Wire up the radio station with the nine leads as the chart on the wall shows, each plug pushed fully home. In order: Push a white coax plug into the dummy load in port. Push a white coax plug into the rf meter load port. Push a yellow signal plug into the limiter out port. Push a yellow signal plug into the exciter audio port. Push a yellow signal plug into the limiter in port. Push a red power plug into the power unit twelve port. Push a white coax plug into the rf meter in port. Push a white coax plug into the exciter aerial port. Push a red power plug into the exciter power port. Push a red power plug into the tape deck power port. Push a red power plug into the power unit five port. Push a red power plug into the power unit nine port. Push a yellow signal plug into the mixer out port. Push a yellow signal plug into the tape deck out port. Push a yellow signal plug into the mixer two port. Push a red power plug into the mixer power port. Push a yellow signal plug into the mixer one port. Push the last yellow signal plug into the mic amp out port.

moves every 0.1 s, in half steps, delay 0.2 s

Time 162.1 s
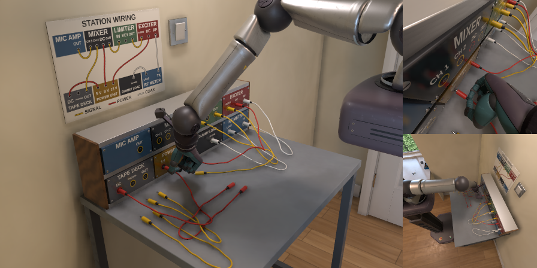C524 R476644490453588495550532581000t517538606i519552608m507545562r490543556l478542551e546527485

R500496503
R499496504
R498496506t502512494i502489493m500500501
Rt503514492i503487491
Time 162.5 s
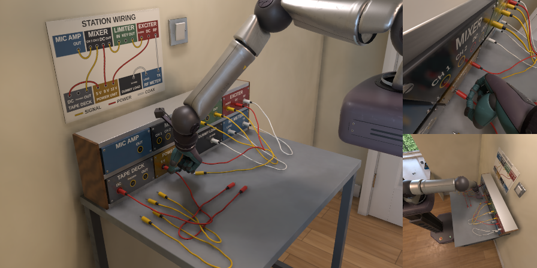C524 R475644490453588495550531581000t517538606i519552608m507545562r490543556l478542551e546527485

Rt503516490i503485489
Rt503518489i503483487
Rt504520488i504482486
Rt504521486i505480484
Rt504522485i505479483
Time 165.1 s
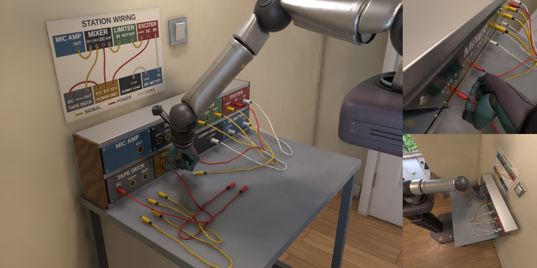C524 R475641491453588495550531580007t518531606i518563608m506543574r490540566l479540558e547525485

R553448472505530497500l500499501
R549450471507540495500
R545452472507546495500
R543454474507548495500
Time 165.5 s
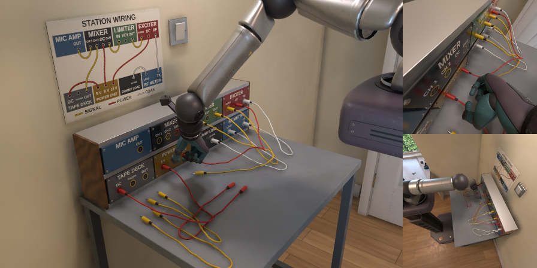C524 R484631487455589506564528571007t518532606i518562608m506543574r490540566l478539560e549517486

R544454477508548494500l501500500
R542454475506548492500
R541456477506548492500
R541460477507548495500
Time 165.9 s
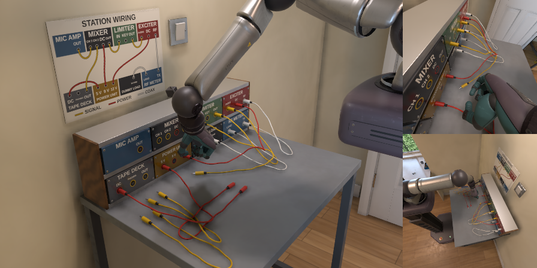C524 R491624484461590521582523552007t518532606i518562608m506543574r490540566l479539560e547513483

R541466477507548495500
R541470477508548494500
R544478477506548492500
R549486473505548491500
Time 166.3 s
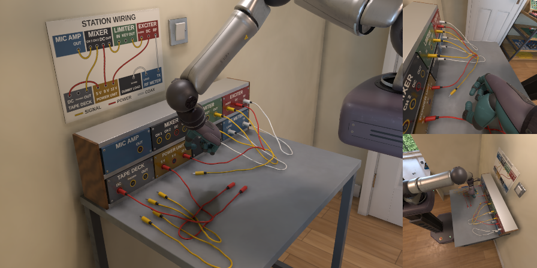C524 R498618481472590534594519529007t518532606i518562608m506543574r490540566l479539560e546511481

R552500473502548491500
R552514473502550491500
R544530477502550491500
R535540480502548491500
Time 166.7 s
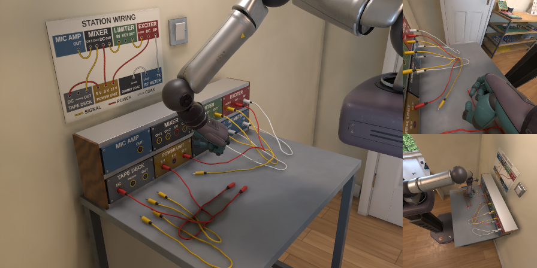C524 R506619477487590541599514502007t517532606i518562608m506543574r490540566l479539560e545512481

R526546485501548490500
R519548490499548492500
R512552495499548492500
R507556498499548492500
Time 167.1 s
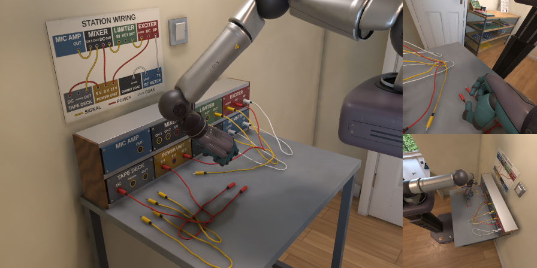C524 R510626474503590543596509475007t517532606i518562608m506543574r490540566l479539560e543521481

R503560500499548492500
R502562501498548490500
R502562501498546493500
R502558501498544493500
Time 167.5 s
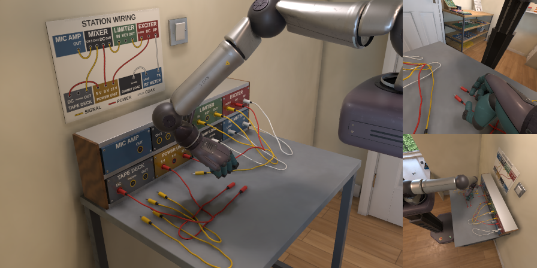C524 R511635474518590540588504453007t517532606i518562608m506543574r490540566l479539560e541532480

R502548501500536494500
R503534500498526496500
R503520500500516497500
hold
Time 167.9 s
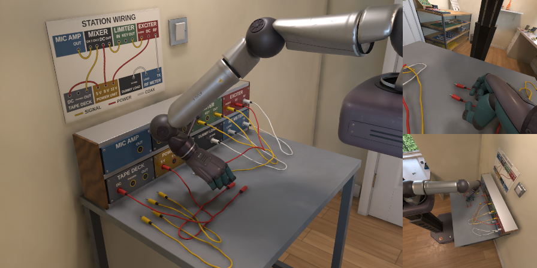C524 R512643474530589535576500435007t518532606i518562608m506543574r490540566l479539560e541543478

hold
hold
hold
R512510508
R521522515
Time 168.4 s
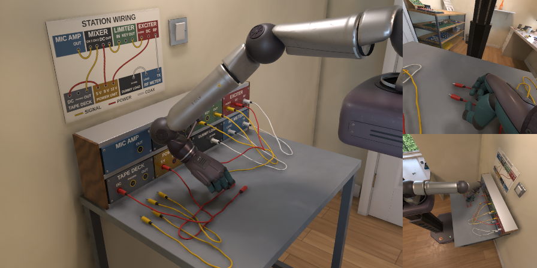C524 R512645474531589533573500432007t517532606i518562608m506543574r490540566l479539560e541545478

R526532519
R521536515
R513532509
R507526504499498502500
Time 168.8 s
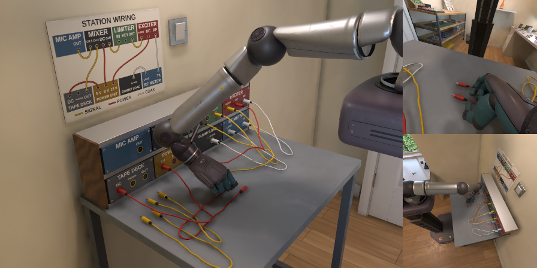C524 R515650477531589533573500432007t518532606i518562608m506543574r490540566l479539560e542547478

R504516501
hold
hold
Rt500505500i501495500
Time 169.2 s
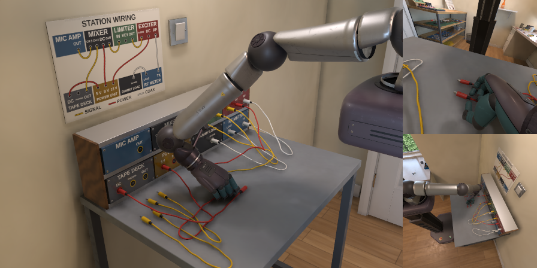C524 R515652477531589533574500432006t518532606i518562608m506543574r490540566l479539560e542550478

hold
hold
Ri500495500
Ri500495500
Rt499501500
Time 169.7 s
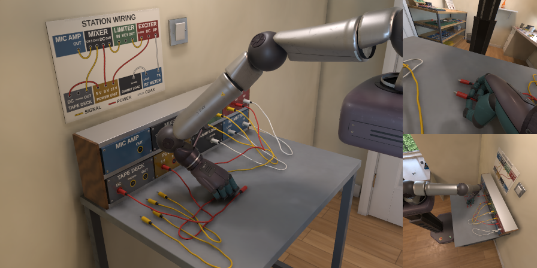C524 R515653477531589533574500432000t518536606i519558608m506543574r490540566l479539560e542550478

Rt500501498i501497498
Rt501509494i502491494m500500497r500500498l500501498
Rt502518489i504483488r500500497l500500497
Rt502515492i503486491m500500497l501500497
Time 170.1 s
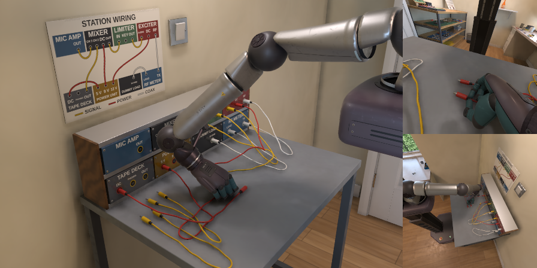C524 R515653477531589533574500432000t518536606i519554607m506543574r490540566l479539560e542550478

Rt501510495i502490494m500500497r500500497l501501497
Rt501508496i502491495m500500497r500500497l501501498
Rm500500497l500500498
Rm500500497r500500497l500500498
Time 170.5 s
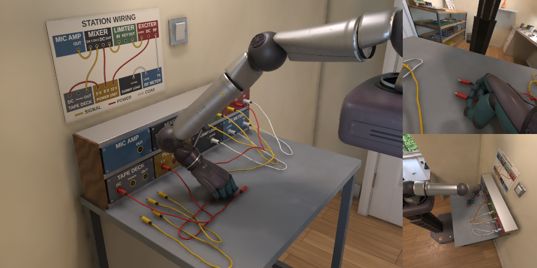C524 R515653477531589533574500432000t518537605i519553607m507543570r490540562l479540556e542550478

Rt501509496m500500497l500500498
hold
Ri502491495m500500497r500501498l500501498
R503488500
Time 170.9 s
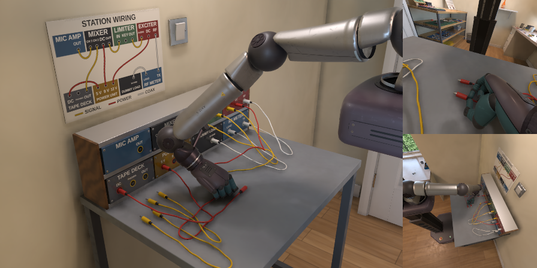C524 R515653477531589533574500432000t518537605i519553607m507544566r490540559l479540553e542550478

R503468500
R503448500502496501500m500501499r499501499l500501499
R503436500502486504500
R504430498502472507500
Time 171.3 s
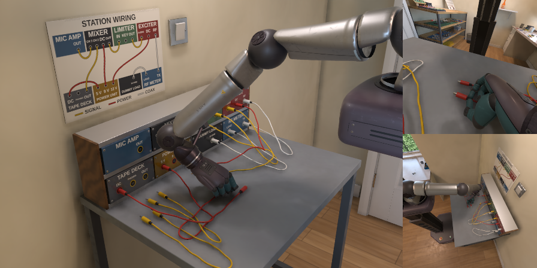C524 R515648477530589534575500433000t518537606i519553607m507544563r490542557l478541551e543546479

R504428498503462508500m500501499r500501499
R504426498502458510500
R503426500502456510500
R502428501502454510500
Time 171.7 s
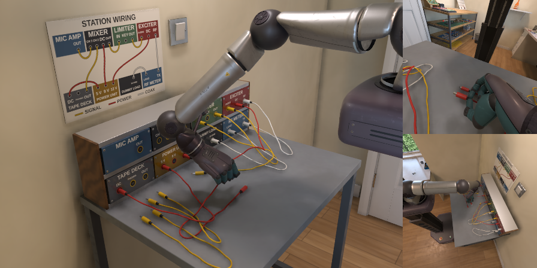C524 R515638477520590539585505447000t518537606i519553607m507545563r490542556l478542551e544534482

R499432504504454511500e516428509
R494436508504454511500e515434505
R488442514502454510500
R479446522502454510500
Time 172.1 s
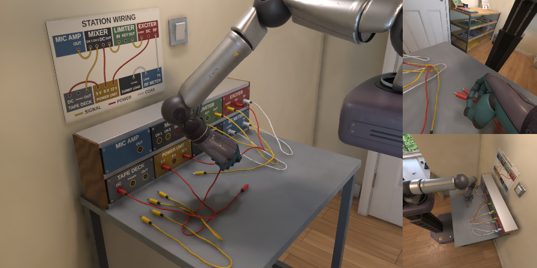C524 R514626478503590544595511471000t518537606i519553607m507545562r490542556l478542551e546521484

R471454528499454510500
R464462533498454512500
R459472536498454512500
R456484536498454512500
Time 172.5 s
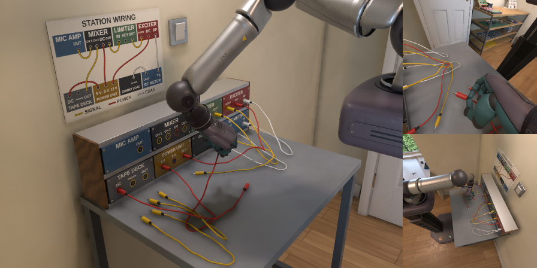C524 R508618482484589542598517500000t518537606i519553607m507545562r490542556l478542551e549512484

R459498536498454512500
R464512533497454510500
R470524529495454509500
R474534525494454510500
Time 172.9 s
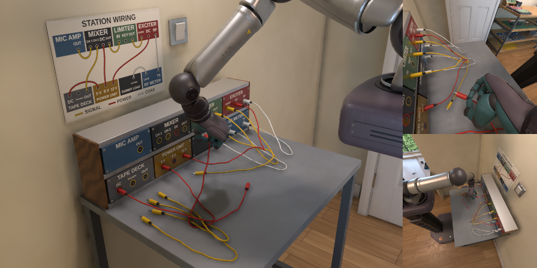C524 R500618488469589534594523525000t518537606i519553607m507545562r490543556l478542551e551509485

R478546523492454509500
R479556522492454509500t501511495i502490494
R482562521492454509500t502513493i503488492
R480564520492452509500t502515492i503486491
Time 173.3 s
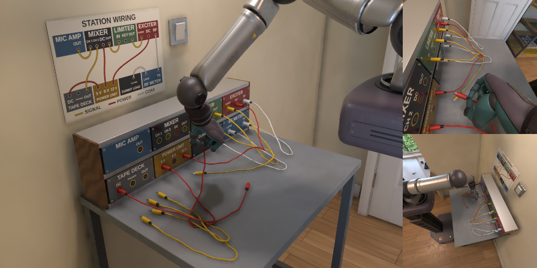C524 R496625491458588523585529544000t518538606i519553608m507545562r490543556l478542551e553511487

R482564518492454509500t502517490i503484489
R479562519494458508500t502518488i504482487
R476556519495464509500t503520486i505480485
R472548518498474506500t503520486
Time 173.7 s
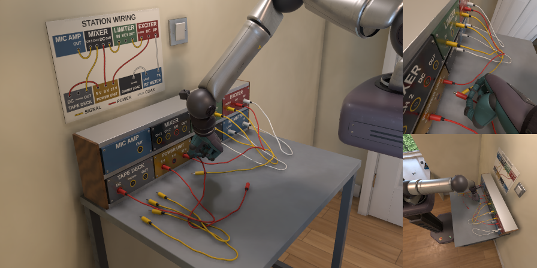C524 R491637494450586505567535565000t518538606i519553608m507545562r490543556l478542551e555517490

R468540520
R471528515499494502500
R482516509t503517489i504483488r500501499
Rt502513493i503487492m500500499l500501499
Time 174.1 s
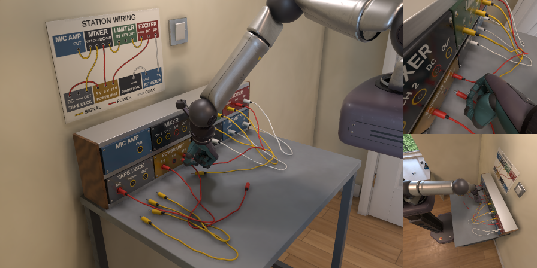C524 R486643497448585500561537570000t518538606i519553608m507545562r490543556l478542551e554523490

Rt501510495i502490494
hold
Rm500500501
R502498501
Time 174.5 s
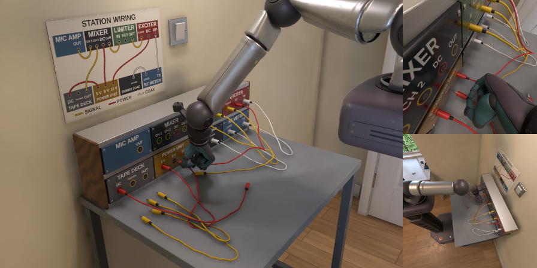C524 R485644497448585499561537570000t518538606i519553608m507545561r490543555l478543550e554524490

hold
R500498503497498497500
R496498505494494492500
R492498506492494491500
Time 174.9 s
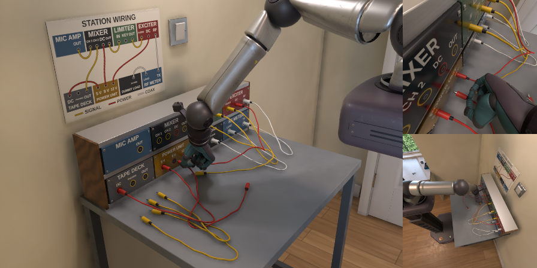C524 R485644497448586499561537570000t518538606i520553608m507545562r490543555l478543550e554524490

R492498506
R492498506
R495498506t502512493i502488492l500499501
R495498506t502515491i503486490
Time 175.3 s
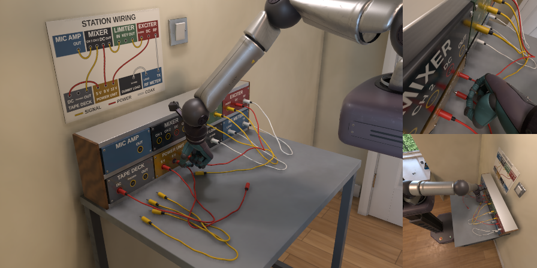C524 R484644498452588495561537570000t518538606i519553608m507545562r490543555l478543550e554525490

R498498506t502517490i503484489
R499496504t503518488i504482487
R500496503t503520486i504481485
R499496504t504521485i505480484
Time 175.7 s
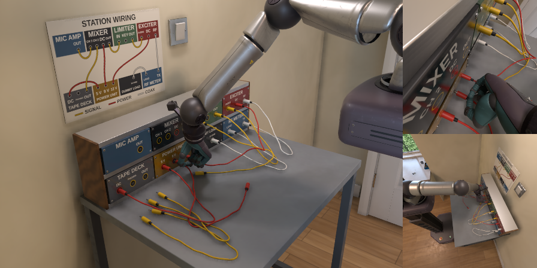C524 R483644499452588495561537570000t517538606i519553608m507545562r490543555l478542551e553526490

R498496506
hold
hold
R499498504
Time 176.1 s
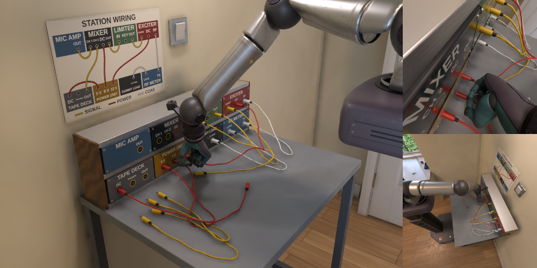C524 R483643499452588495560537570000t517538606i519553608m507545562r490543555l478542551e553526490

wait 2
R494496508
R488494511t504522484i505479483
R484492513
R484492515
R483492517
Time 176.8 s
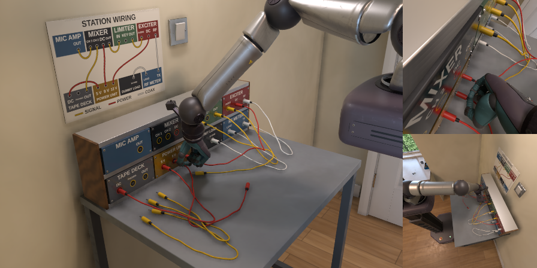C524 R482643499452588495561537570000t517538606i519553608m507545562r490543555l478542551e553526490

R486494514
R486494514
hold
hold
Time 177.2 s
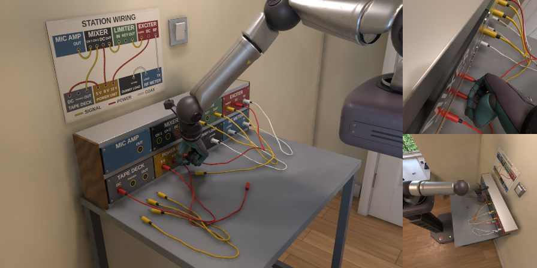C524 R481643500453588495561537570000t516539606i519553609m507545562r490543555l478542551e553527489

R487494512500498503500
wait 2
R494496508t505520487i505480485m500500501r500500501
R499498504t503511493i502490492m500498504r500498504l501500501
R500498503t502498500i500504498m500499506r500497508l501498505
